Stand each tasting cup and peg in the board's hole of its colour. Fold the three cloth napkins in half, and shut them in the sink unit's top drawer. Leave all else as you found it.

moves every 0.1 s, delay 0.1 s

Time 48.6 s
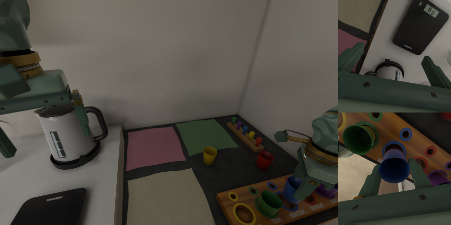C530 R591596311500600500551500586051e614493263 L445546302500600500412500453110e403501243 E472530

R500502499
R500504499
R500504499
R500504499
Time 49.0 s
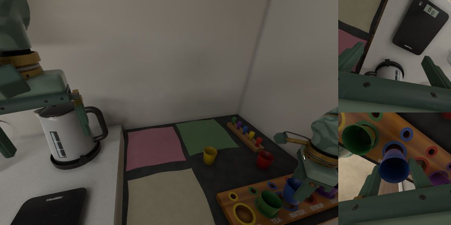C530 R591598310500600500551500586051e614493263 L445546302500600500412500453110e403501243 E472530

R500505499
R500505499
R500504499
R500504499
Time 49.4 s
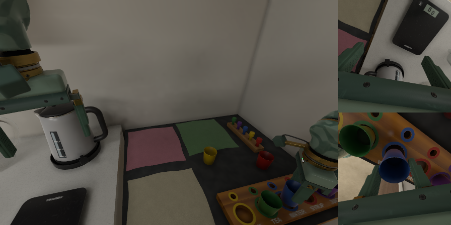C530 R591600310500600500551500586051e615494265 L445546302500600500412500453110e403501243 E472530

R500505500
R500505500
R500505500
R500504499
